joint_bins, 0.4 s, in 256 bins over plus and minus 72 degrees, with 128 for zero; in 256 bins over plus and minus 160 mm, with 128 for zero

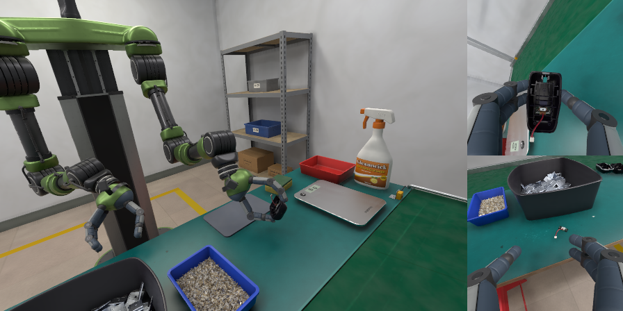R joints -23 -11 120 10 -45 104, 557 -82 53, 80 -21 -56, -26 -97 0, 74, tips 0 -46 146, 12 45 147, -12 45 147. L joints 0 22 89 6 -78 39, 768 260 79, 85 34 -41, -18 -56 -81, 42, tips 0 29 145, 12 -31 147, -12 -30 146. Torso joints 494. Camera 1085 -80 390, -77 55 -33, 60 79 -9

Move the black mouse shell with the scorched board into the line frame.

128 128 128 128 128 128 151 128 128 128 128 128 128 128 128 128 125 123 135 117 121 96 54 128 128 128 128 128 128 128 128 128 128
